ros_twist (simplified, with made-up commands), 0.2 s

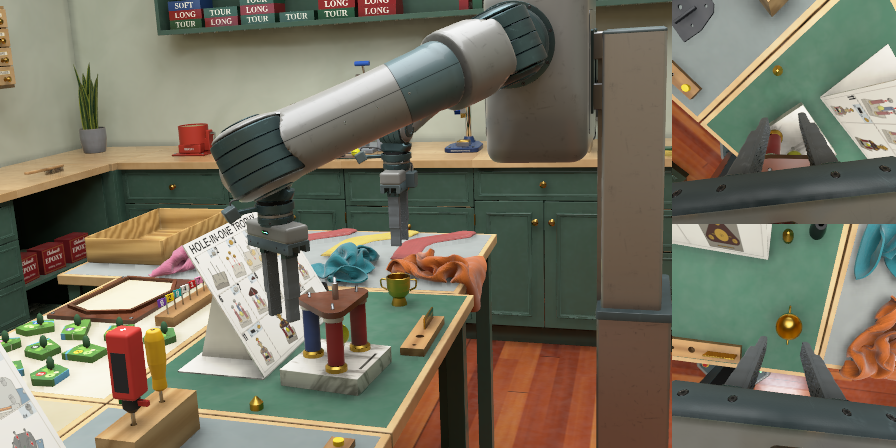R 404 -298 168, 0 0 -100, 1 -100 0, 52. L 474 233 162, -1 0 -100, 85 -53 -1, 45. Base. Camera -126 1547 642, 34 -91 -22, -94 -34 -6

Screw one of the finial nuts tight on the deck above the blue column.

right_twist: {linear: {x: 0.000, y: 0.000, z: 0.000}, angular: {x: 0.00, y: 0.00, z: 0.00}}
right_gripper: {position: 0.052}
left_twist: {linear: {x: 0.089, y: 0.151, z: -0.165}, angular: {x: 0.00, y: 0.00, z: 0.09}}
left_gripper: {position: 0.045}
cmd_vel: {linear: {x: 0.000, y: 0.000}, angular: {z: 0.00}}
